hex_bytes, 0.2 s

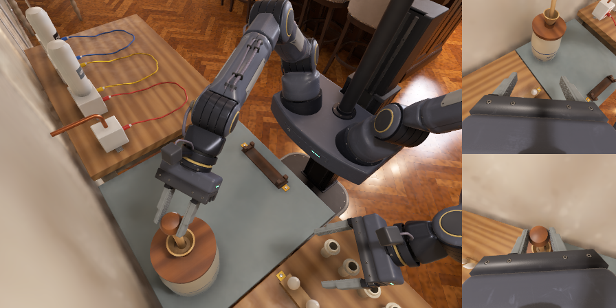R -107 488 178, -38 64 -67, -87 0 49, 42. L 196 540 130, -71 71 3, 4 0 100, 90. Base. Camera 858, 1 82 57, 100 -2 0

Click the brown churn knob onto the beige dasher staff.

7E88088128057F380761A8008008008008008002F7800800800
